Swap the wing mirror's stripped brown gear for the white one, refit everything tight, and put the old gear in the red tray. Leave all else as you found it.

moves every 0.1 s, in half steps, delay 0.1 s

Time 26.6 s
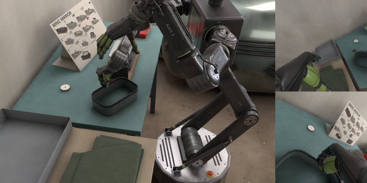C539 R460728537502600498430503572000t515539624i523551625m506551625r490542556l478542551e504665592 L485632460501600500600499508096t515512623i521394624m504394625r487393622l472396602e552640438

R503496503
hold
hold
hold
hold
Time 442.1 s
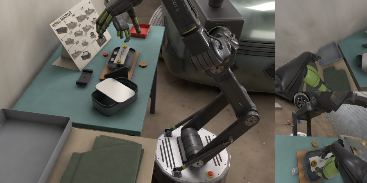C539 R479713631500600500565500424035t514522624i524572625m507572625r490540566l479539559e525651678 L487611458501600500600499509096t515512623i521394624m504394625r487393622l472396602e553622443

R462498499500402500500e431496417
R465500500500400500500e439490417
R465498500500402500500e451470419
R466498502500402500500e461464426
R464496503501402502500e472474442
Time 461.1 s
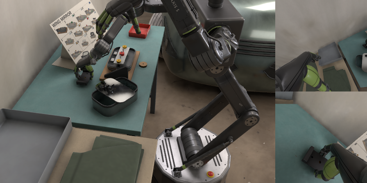C539 R429739569498600500401498517051t515514624i523580625m506580625r490540562l479540556e498660621 L486612457501600500600499509096t515512623i521394624m504394625r487393622l472396602e553622443

R501494502l500500498
R503478501r500501497l500500498
R503458501
R501438502r500501498l500501498
R502428504
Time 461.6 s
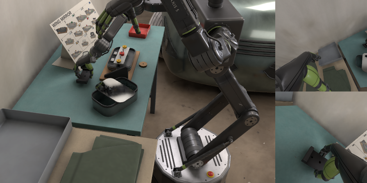C539 R429735569498600500401498517051t515514624i523579625m506580625r490541558l479540553e497657622 L486612457501600500600499509096t515512623i521394624m504394625r487393622l472396602e553622443

R503424501
R503426503r500501499l500501499
R513430510
R525436522
R548454544r499501499e514458557
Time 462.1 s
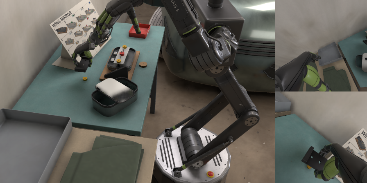C539 R430716569498600500401498517051t515514624i523579625m506580625r490542557l478542551e498646627 L486612457501600500600499509096t515512623i521394624m504394625r487393622l472396602e553622443

R571474563
R585488574
R589496579
R589500579
R591500578
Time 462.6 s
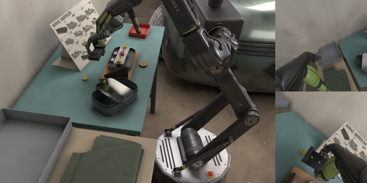C539 R448709585497600500401497517051t515514624i523579625m506580625r490543556l478542551e505638648 L486612458501600500600499509096t515512623i521394624m504394625r487393622l472396602e553622443

R591500578
R589500577499502498500
R581504569e557504571
R570508559e552506558
R546526541
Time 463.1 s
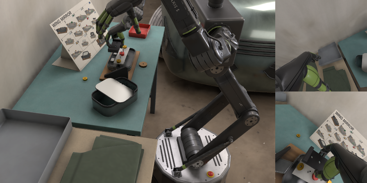C539 R471709605497600500402497518051t515514624i523579625m506580625r490543556l478542551e520638671 L486612457501600500600499509096t515512623i521394624m504394625r487393622l472396602e553622443

R524542520
R510540507
R503526503
R503514501
R503506501
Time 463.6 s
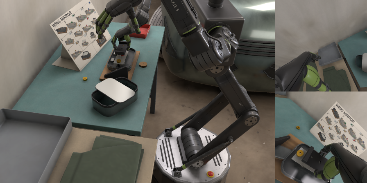C539 R477718610498600500402498518051t515514624i523579625m506580625r490543556l478542551e524643676 L486612457501600500600499509096t515512623i521394624m504394625r487393622l472396602e553622443

hold
hold
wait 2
R500498500
hold
R501500502
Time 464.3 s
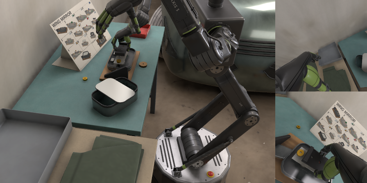C539 R477719610498600500402498518051t515514624i523579625m506580625r490543556l478542551e523643675 L486612457501600500600499509096t515512623i521394624m504394625r487393622l472396602e553622443

R501504502
R501506502
R503504501
R503504501
R503504501t503522496i500489498r500501500
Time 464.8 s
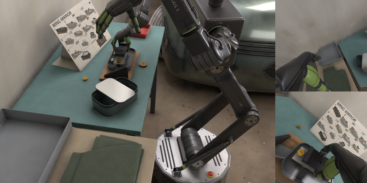C539 R477720610498600500402498517051t515514624i523579625m506580625r490543556l478542551e523644675 L486612458501600500600499509096t515512623i521394624m504394625r487393622l472396602e553622443

R501504502
R501506502
R503506501
R503504501
R503504501
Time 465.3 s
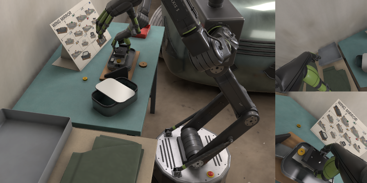C539 R477722610498600500402498517051t516514624i524579625m506580625r490543556l478542551e523645675 L486612458501600500600499509096t515512623i521394624m504394625r487393622l472396602e553622443

R501504502
R503498501
hold
hold
hold
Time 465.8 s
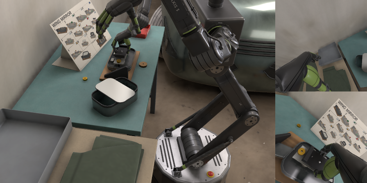C539 R477723610498600500402498518051t516514624i524579625m506580625r490543556l478542551e523645675 L486612457501600500600499509096t515512623i521394624m504394625r487393622l472396602e553622443

hold
Rt500522496
R501496502
R501496502500502500500
R500498500
R500502500
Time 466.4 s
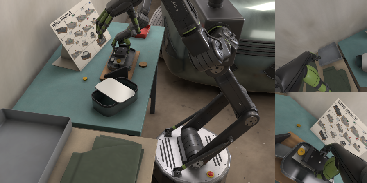C539 R477723611498600500402498518051t515514624i524579625m506580625r490543556l478542551e523645675 L486612458501600500600499509096t515512623i521394624m504394625r487393622l472396602e553622443

R501504502501500497500
R501504502
R503502501500500500500
R503504501
R503504501
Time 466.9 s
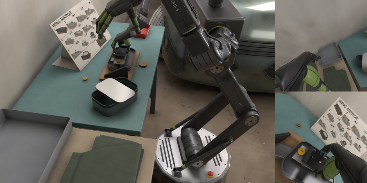C539 R477724611499600500402499518051t515514624i524579625m506580625r490543556l478542551e522645674 L486612457501600500600499509096t515512623i521394624m504394625r487393622l472396602e553622443

R503498501
hold
hold
Rt503522496
hold
